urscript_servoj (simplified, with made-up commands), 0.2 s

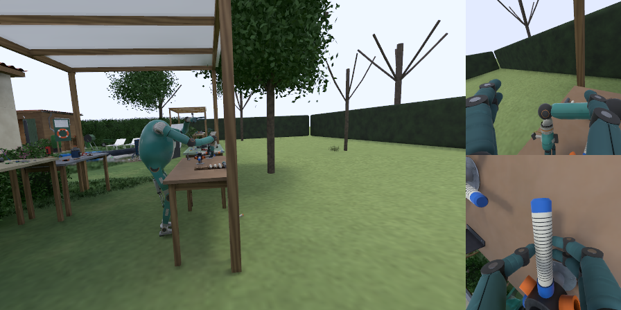R joints 64 16 -27 55 66 -94 103, 536 -14 839, -18 44 -88, 30 -83 -47, 20, tips 0 -18 144, 12 19 146, -12 18 146. L joints 61 54 -19 131 -118 46 -76, 452 21 1261, 54 -84 -7, -82 -51 -25, 126, tips 0 75 145, 12 -74 147, -12 -74 147. Torso joints 481. Base. Camera 111 -2589 1172, 26 96 -13, 96 -27 -4
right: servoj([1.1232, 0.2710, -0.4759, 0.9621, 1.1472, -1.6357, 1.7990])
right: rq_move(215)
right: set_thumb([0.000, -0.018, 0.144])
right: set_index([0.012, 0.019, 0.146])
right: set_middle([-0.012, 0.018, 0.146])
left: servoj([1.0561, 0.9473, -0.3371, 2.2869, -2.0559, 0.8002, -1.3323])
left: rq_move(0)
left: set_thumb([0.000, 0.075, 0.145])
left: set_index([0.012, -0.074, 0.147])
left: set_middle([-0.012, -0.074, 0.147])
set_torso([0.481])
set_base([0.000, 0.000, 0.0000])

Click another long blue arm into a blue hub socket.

right: servoj([1.1255, 0.2693, -0.4769, 0.9544, 1.1501, -1.6502, 1.7947])
right: rq_move(245)
right: set_thumb([0.000, 0.015, 0.125])
right: set_index([0.012, -0.009, 0.133])
right: set_middle([-0.012, -0.010, 0.133])
left: servoj([1.0617, 0.9468, -0.3343, 2.2954, -2.0618, 0.8080, -1.3224])
set_base([0.000, 0.000, -0.0005])
